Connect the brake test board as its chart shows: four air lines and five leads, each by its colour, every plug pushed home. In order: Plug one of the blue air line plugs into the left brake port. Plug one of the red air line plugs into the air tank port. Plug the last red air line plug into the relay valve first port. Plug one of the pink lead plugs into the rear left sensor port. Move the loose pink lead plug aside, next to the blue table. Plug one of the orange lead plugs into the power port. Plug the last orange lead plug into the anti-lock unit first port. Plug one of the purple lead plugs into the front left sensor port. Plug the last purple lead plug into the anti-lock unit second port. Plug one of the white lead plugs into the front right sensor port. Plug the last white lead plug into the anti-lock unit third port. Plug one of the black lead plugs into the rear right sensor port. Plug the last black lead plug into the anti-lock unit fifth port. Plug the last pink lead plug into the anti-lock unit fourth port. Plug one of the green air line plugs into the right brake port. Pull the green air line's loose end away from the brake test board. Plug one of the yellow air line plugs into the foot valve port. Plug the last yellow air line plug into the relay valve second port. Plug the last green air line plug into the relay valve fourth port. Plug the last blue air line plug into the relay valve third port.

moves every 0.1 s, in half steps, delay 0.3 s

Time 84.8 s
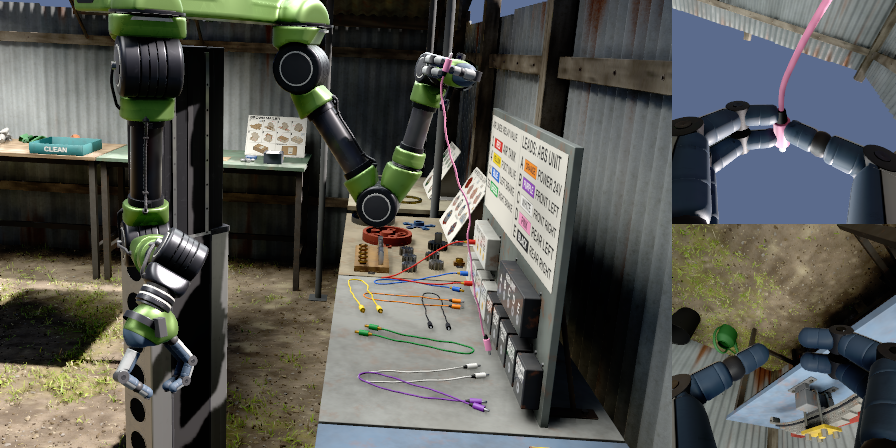C513 R433638524517597480576500564024t500479630i512520631m488520630e402601624 L555503619466489407592516464004t500509626i512488630m488488631e530587683

hold
hold
hold
hold
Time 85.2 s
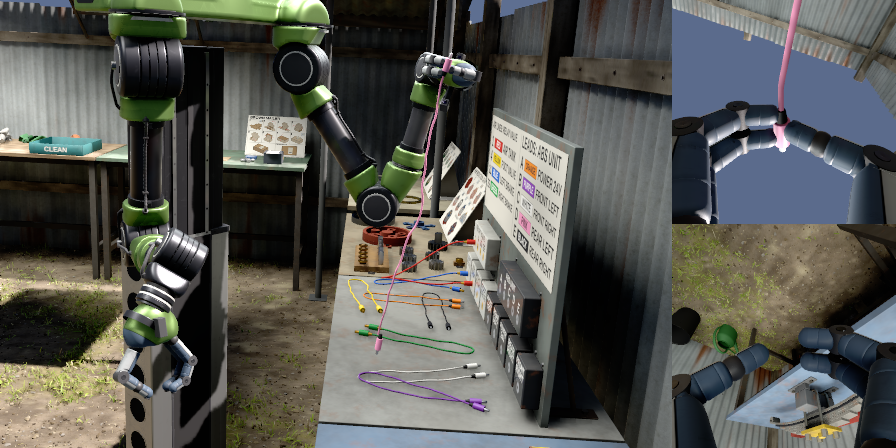C513 R433638524517597480576500564024t500479630i512520630m488520630e402601624 L555503619466489407592516464004t500509626i512488630m488488631e530587683

hold
hold
hold
hold
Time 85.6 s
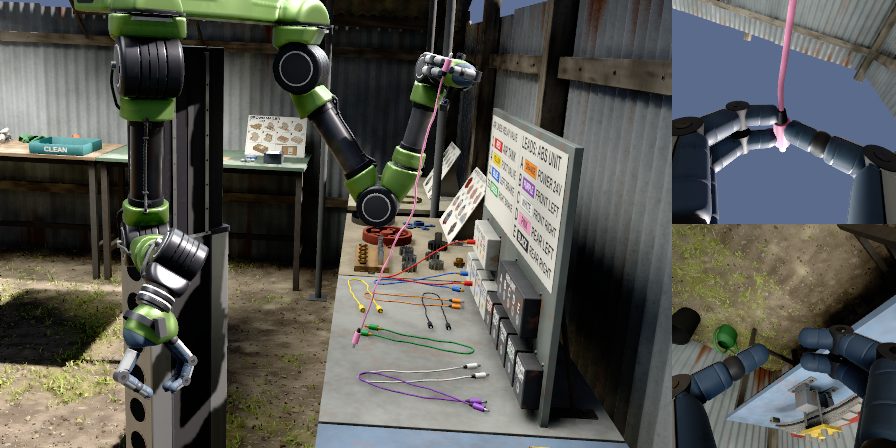C513 R433638524517597480576500564024t500479630i512520630m488520630e402601624 L555503619466489407592516464004t500509626i512488630m488488631e530587683

hold
hold
hold
hold
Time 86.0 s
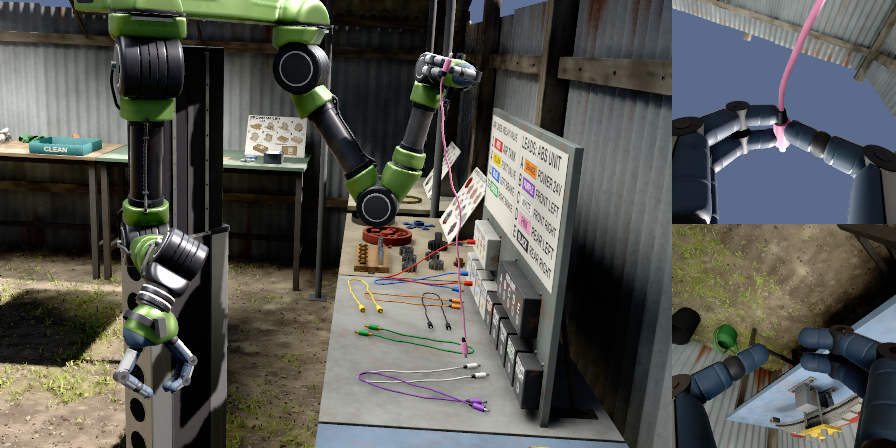C513 R433638524517597480576500564024t500479630i512520630m488520630e402601623 L555503619466489407592516464004t500509626i512488630m488488631e530587683

hold
hold
hold
hold
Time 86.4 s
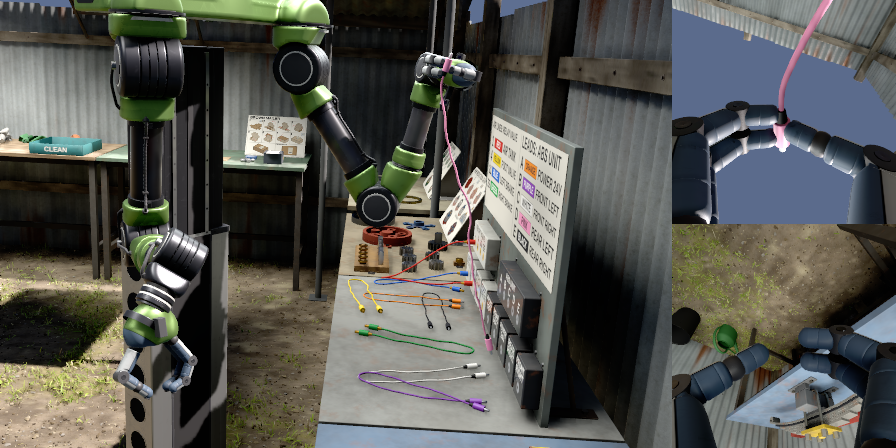C513 R433638524517597480576500564024t500479630i512520630m488520630e402601624 L555503619466489407592516464004t500509626i512488630m488488631e530587683

hold
hold
hold
hold
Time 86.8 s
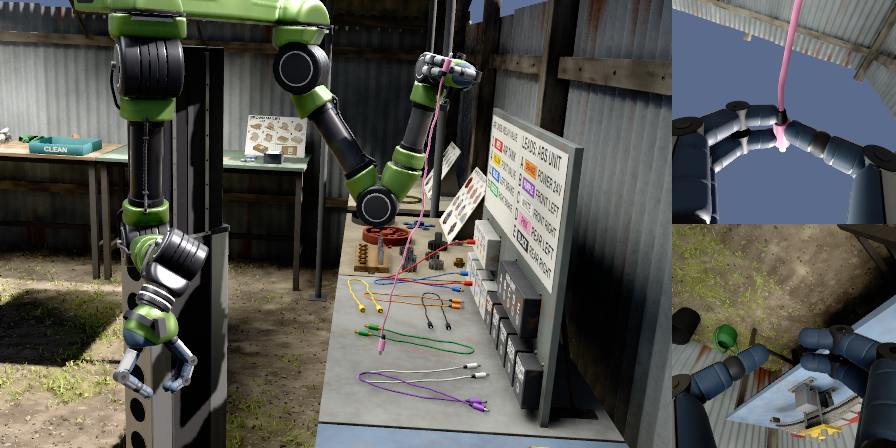C513 R433638524517597480576500564024t500479630i512520630m488520630e402601624 L555503619466489407592516464004t500509626i512488630m488488631e530587683

hold
hold
hold
hold
